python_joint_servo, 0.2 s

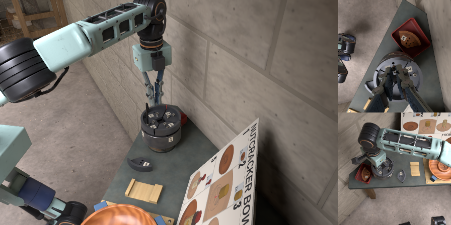R joints 12 57 83 81 -57 89 -60, 502 282 159, 0 0 -100, 80 60 1, 9. Torso joints 242. Base. Camera 670 -415 674, -14 77 -62, 99 16 -1
arm.servo_j([0.205, 1.002, 1.443, 1.412, -0.992, 1.545, -1.047])
arm.gripper.move(0.009)
torso.move(0.242)
base.move(0.000, 0.000, 0.000)

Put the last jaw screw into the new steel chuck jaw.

arm.servo_j([0.210, 1.015, 1.434, 1.427, -0.998, 1.534, -1.071])
arm.gripper.move(0.000)
